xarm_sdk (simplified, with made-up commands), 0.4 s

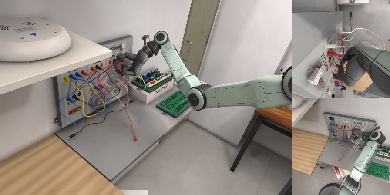R 682 433 287, -3 100 -6, -8 -6 -99, 0, tips 22 41 129, 25 66 131, 8 53 80, -13 50 71. Base. Camera -302 610 790, 78 -29 -55, -26 -96 13
arm.set_servo_cartesian([681.9, 432.8, 287.3, -93.5, 4.7, 1.4])
arm.set_gripper_position(0)
arm.move_thumb(22.3, 41.2, 129.0)
arm.move_index(24.7, 65.5, 131.2)
arm.move_middle(8.3, 53.3, 79.7)
arm.move_ring(-13.3, 50.3, 70.9)
base.move(0.0, 0.0, 0.0)

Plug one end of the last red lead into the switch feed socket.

arm.set_servo_cartesian([686.5, 439.5, 287.0, -93.5, 4.7, 1.4])
arm.set_gripper_position(1)
arm.move_thumb(22.9, 45.6, 126.8)
arm.move_index(25.3, 61.5, 129.2)
arm.move_middle(8.3, 52.9, 79.1)
arm.move_ring(-13.4, 50.9, 70.5)
base.move(0.2, 0.0, 0.0)
